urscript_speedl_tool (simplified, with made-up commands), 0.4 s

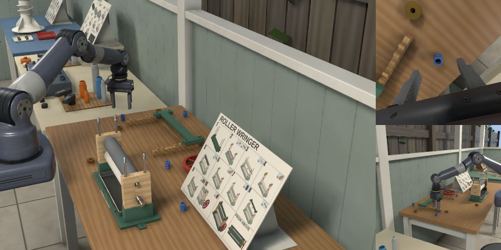R -305 824 2078, 0 100 -1, -98 0 20, 65. Base. Camera 898, 0 41 91, 100 1 0

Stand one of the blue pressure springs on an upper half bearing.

speedl(in_tool([-0.002, 0.000, 0.067, 0.00, -0.01, 0.00]), a=5)
rq_move(171)
set_base([0.000, 0.000, 0.000])
